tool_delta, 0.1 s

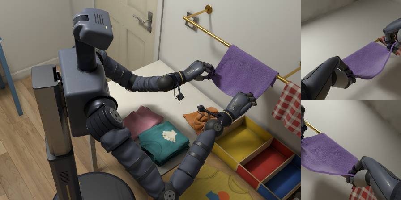R 454 886 957, 71 39 59, 30 -92 25, 0, tips 14 37 126, 20 50 125, 4 49 125, -12 47 122, -28 49 109. L 331 886 1109, 87 39 29, -38 92 -8, 0, tips 14 -36 126, 18 -50 125, 5 -49 125, -13 -47 122, -28 -49 110. Base. Camera 2095, 4 69 72, 100 -6 0

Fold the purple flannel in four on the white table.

R500500500500500500500t503530487i500486493m500494497r500500500l500500500 L500500500500500500500t503471488i502515494m500507497r500500500l500500500 B500500500
